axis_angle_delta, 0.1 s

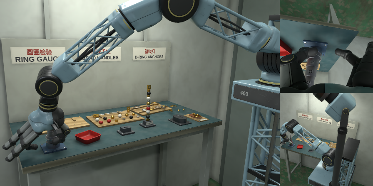R 881 -345 856, 6 -35 -93, 98 18 0, 50, tips 0 -38 160, 30 125 157, 0 36 162, -30 122 159. Base. Camera 974 553 1257, -47 -86 -22, -88 48 3

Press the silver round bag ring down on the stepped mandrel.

position: 0.0 0.2 -0.1; gripper: 5.1; thumb: 0.0 0.0 0.0; index: 0.0 0.0 0.0; middle: 0.0 0.0 0.0; ring: 0.0 0.4 -0.4
